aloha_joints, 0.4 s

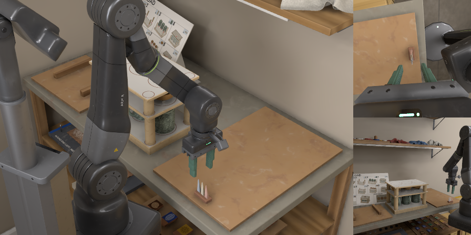R joints 26 18 119 1 43 -93, 298 -185 122, 1 1 -100, -92 40 -1, 50. Torso joints 498. Base. Camera -771 -671 1142, 72 38 -58, 47 -88 1
[0.450, 0.310, 2.079, 0.019, 0.747, -1.626, 0.45, 0.498, 0.000, 0.000, 0.000]

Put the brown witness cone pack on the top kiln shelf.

[0.481, 0.370, 2.084, -0.001, 0.687, -1.646, 0.45, 0.498, 0.000, 0.000, 0.000]
